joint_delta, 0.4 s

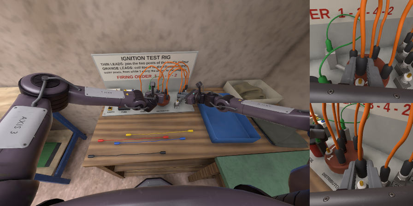R joints 83 62 -114 92 3 10 -99, 647 -212 145, 67 61 -42, 67 -74 0, 19. L joints 94 15 -121 90 -11 -46 -55, 659 -60 163, 85 -30 -42, -33 -94 0, 19. Torso joints 736. Base. Head -3 48. Camera 136 -7 645, 66 -4 -75, -6 -100 0

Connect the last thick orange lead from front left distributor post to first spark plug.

R459485495480539499487481 L474481467476549493486481 B500500500
